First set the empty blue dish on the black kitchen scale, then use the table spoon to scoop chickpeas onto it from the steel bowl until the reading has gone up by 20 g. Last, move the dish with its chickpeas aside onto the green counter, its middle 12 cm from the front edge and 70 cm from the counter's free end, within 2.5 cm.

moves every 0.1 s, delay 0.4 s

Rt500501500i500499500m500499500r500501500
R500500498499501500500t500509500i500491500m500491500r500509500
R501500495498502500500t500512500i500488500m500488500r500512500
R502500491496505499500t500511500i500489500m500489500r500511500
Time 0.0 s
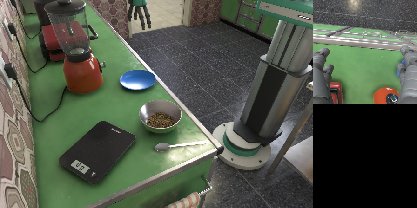C540 R474603542500600500557500418126t518426647i518574647m482574647r482426647e499541541

R503499487493507499500t500508499i500490499m500490499r500510499
R504499483490509498500t500506500i500489500m500489500r500511500
R505497480489511498500t500505500i500489500m500489500r500511500
R505496478489512498500t500506500i500488500m500488500r500512500
R506495478488512498500t500507500i500489500m500489500r500511500
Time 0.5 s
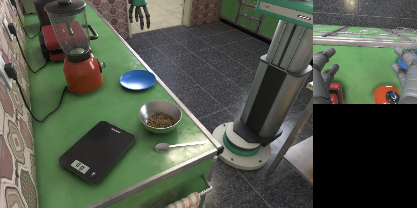C540 R475603539501600495552496415107t518439647i518561647m482561647r482439647e499541541

R506494478488512498500t500508500i500489500m500489500r500511500
R506493478488513498500t500508500i500488500m500488500r500512500
R505492478488512498500t500509500i500488500m500488500r500512500
R505491478488512498500t500509500i500488500m500488500r500512500
R506490478488512498500t500509500i500488500m500488500r500512500
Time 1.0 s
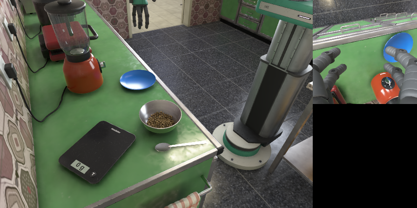C540 R478601527500597474532475409080t518448647i518545647m482545647r482455647e502541541

R506489478488512498500t500512500i500488500m500488500r500512500
R506488478488512498500t500512500i500494500m500494500r500506500
R506488477488512498500t500512500i500494500m500494500r500506500
R506487477488512499500t500512500
R506486478488512498500t500506498i500488497m500488497r500512497
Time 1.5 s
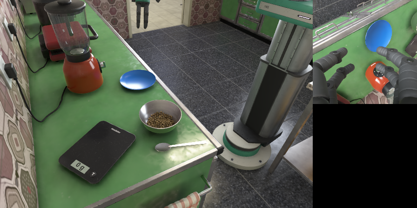C540 R480595513495588453509454412050t518462647i518528647m482528647r482472647e508541541

R506486480489511498500t500503500i500499500m500499500r500501500
R505488482490510499500t500505499i500493498m500493498r500507498
R504490486492508499500t500502501i500504501m500504501r500496501
R502493491495505499500
R501497495497503500500
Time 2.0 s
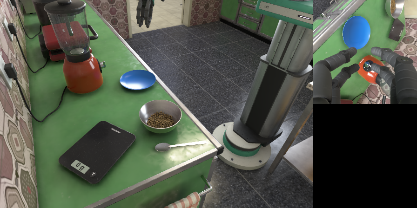C540 R483588500485576437488435425022t518478646i518517646m482517646r482483646e516541539

hold
hold
hold
hold
R500503500e499503500
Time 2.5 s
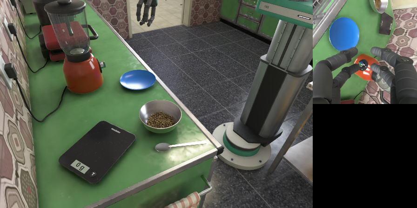C540 R484584494478570432479428434023t518480647i518519646m482519646r482481646e523541536

R500508500e499508500
R500513500e499513500
R500518500e499517500
R500522500e499520499
R500526500e498522498
R500529500e498521497
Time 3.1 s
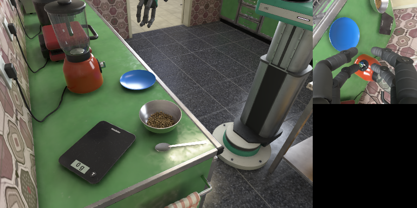C540 R484586494478569431479428434023t518480647i518519646m482519646r482481646e523543536

R500528500e498521498
R500525500e499521499
R500524500e499521500
R500525500e499521499
R500525500e499521499
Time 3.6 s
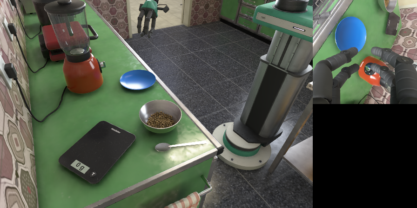C540 R484599494478571433479430432023t518480647i518519646m482519646r482481646e523554536

R500525500e499521499
R500524500e499521500
R500526500e499521499
R500525500e499521499
R500525500e499521500
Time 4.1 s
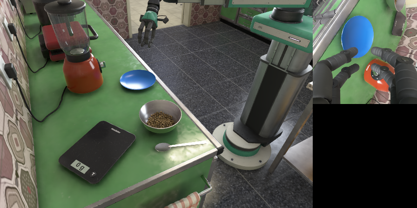C540 R484612494478571433479429433023t518480647i518519646m482519646r482481646e523567536

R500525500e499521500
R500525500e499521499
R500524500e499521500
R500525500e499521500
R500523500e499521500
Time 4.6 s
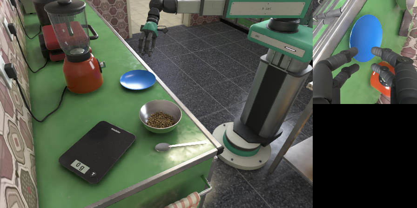C540 R484624494478571433479429432023t518480647i518519646m482519646r482481646e523579536

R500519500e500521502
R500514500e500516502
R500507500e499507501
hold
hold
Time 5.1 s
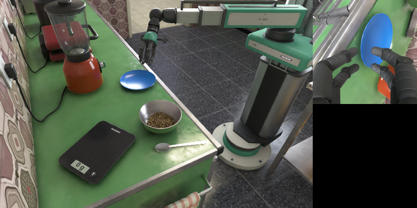C540 R484636494478570432479429433023t518480647i518519646m482519646r482481646e523592536

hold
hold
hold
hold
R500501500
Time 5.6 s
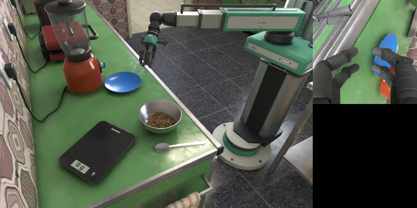C540 R484639494478569431479428434023t518480647i518519646m482519646r482481646e523596536

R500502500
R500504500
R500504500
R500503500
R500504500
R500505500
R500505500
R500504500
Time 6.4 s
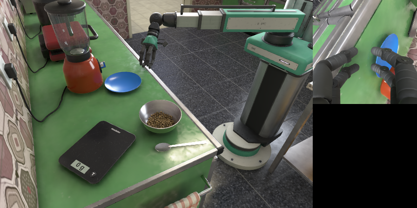C540 R484640494478569431479428434023t518480647i518519646m482519646r482481646e523597536

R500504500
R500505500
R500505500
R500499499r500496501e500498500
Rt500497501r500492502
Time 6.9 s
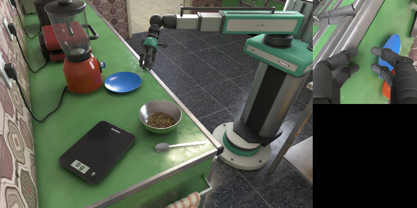C540 R484643494478569431479428434023t518480647i518519646m482519646r482481646e523600536

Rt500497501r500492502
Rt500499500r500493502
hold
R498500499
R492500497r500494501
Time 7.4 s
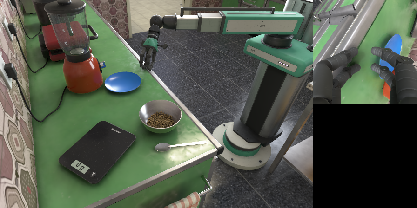C540 R484643494478570432479428434023t518480647i518519646m482519646r482483646e523600536

R485500493r500493501
R479499489
R475499487499500500500
R473499486
R473499486
R476499486
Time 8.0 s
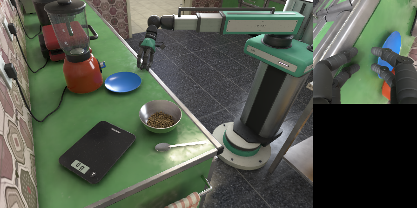C540 R480643492478570432479428434024t518480647i518519646m482519646r482481646e520600535

R481499486r500493501
R487499486
R492499487
R496499489
R497499492r500494502
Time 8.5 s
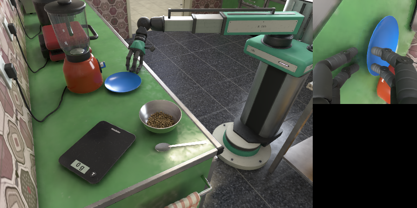C540 R467643485478569431479428434024t518480647i518519646m482519646r482480646e507600529

hold
hold
R499499499499499499500t500502500i500498500m500498500r500498501
Rt500505500i500495500m500495500r500504500
R500500500r500505500
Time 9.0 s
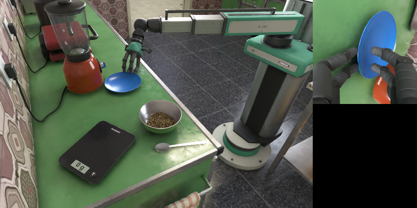C540 R464643480478569432479428434024t518480647i518519646m482519646r482480646e503600524

R500501501500499499500t500505500i500495500m500495500r500505500
R500501501t500505500i500495500m500495500r500505500
R500501501501500500500t500505500i500495500m500495500r500506500
R501501501t500505500i500495500m500495500r500506500
Rt500505500i500495500m500495500r500506500
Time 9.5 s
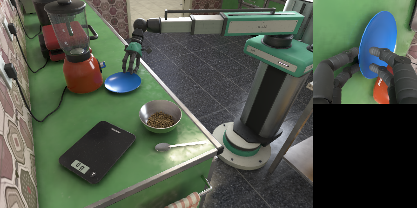C540 R464643481479570431479428434015t518484647i518515647m482515647r482484647e502600524

Rt500505500i500495500m500495500r500506499
Rt500505500i500495500m500495500r500502499
Rt500504498i500492497m500493497r500509496
Rt500513493i500480489m500481490r500521489
Rt500521487i500469480m500471481r500532480
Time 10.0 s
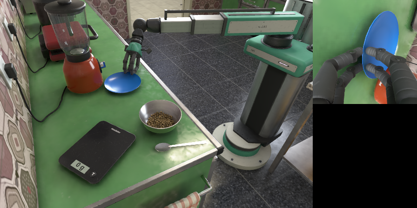C540 R464644481479570432479429433001t518492647i518509647m482508647r482491648e502600524

Rt500522486i500468479m500470480r500534478
Rt500521487i500469480m500471481r500533479
R501498500499500500500
R502494498496501501500
R504490495494501502500
R507487492492500503500
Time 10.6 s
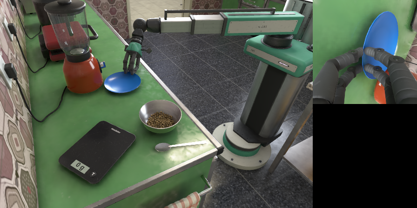C540 R464644481479570432479429433000t518494646i518507646m482506646r482492646e502600524

R508485490491500503500
R508484490491500503500
R506487492493500502500
R504490494495500501500
R502494497497500501500
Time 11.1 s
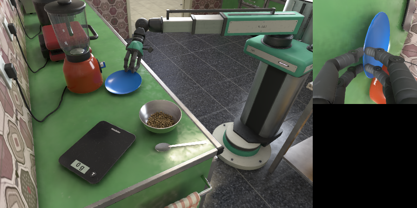C540 R466639479477563426481423440000t518495645i518507646m482506646r482493646e505600526

Ri500468479r500531481
hold
R500500500499500500500
hold
hold
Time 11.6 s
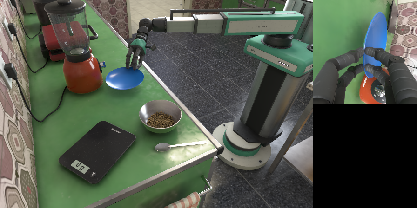C540 R469633475475554420483416448000t518495645i518507646m482506646r482493646e509600526

R500498500
R500494500e500494500
R500486500e500486500
R500479500e500480500
R500476500e500478501
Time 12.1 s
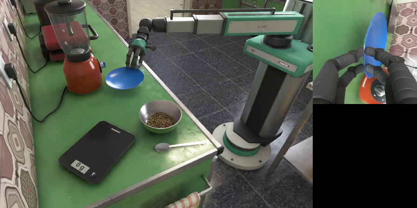C540 R469633475474553419484415449000t518495645i518507646m482506646r482493646e510600526

R500477500e500478500
R500482500e500482500
R500491500e500491500
hold
hold
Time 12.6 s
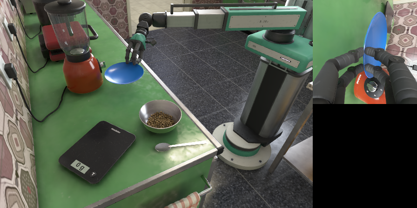C540 R469625475474553419484415449000t518495645i518507646m482506646r482493646e509592526

R500500494
R499499486
R498499476
R498499467
R497499458
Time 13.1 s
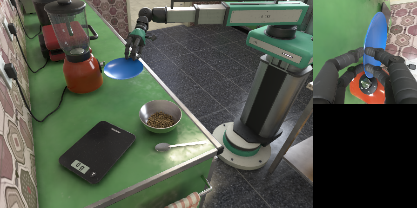C540 R469621475474554419484416449000t518495645i518507646m482506646r482493646e509588526

R496499453499500501500
R496498451
R496498450
R496499450499500500500
R497499450
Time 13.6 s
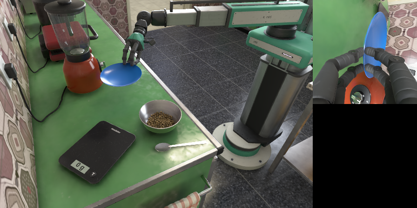C540 R467621459474553419484415449000t518495645i518507646m482506646r482493646e508588512

R497498450
R496498451t500519489i500468478r500530482
R496499451
R496500453
R497503457502500500500
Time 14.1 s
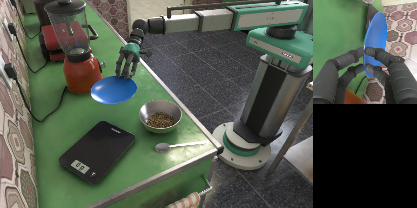C540 R465620431474553419484415450000t518495645i518507646m482506646r482493646e504588488

R497507461504500499500
R497512465506500498500
R498515470508500497500
R499514475509500497500
R498512481508500498500i500467477
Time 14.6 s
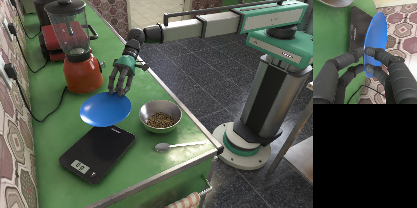C540 R462621405474554420484416449000t518495645i518507646m482506646r482493646e501588464

R499509486506500498500
R499506491504500499500
R500502496
hold
hold
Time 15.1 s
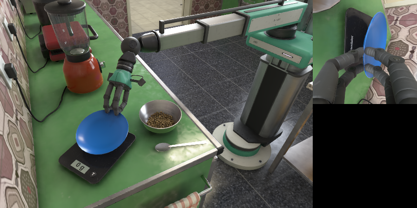C540 R460628389477566428480425437000t518495645i518507646m482506646r482493646e497588445

hold
R500500500
R500505500e499505500
R500513500e499513500
R500519500e499519500
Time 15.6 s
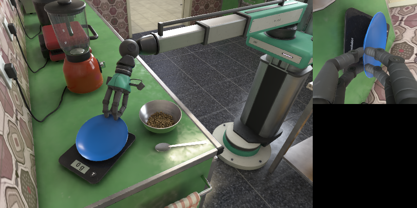C540 R460630387478569431479427435000t518495645i518507646m482506646r482493646e496588441

R500520500e499520500
R500515500e499515500
R500507500
hold
hold
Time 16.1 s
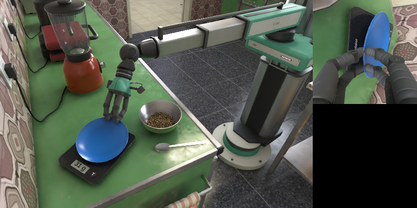C540 R460635387478568431479427435000t518494645i518507646m482506646r482493646e496593441

hold
hold
R500501499t500510495i500482491m500484492r500517493
R499501499500500499500t500499500i500499500m500499500r500501500
R499501499t500499500i500501500m500501500r500499500
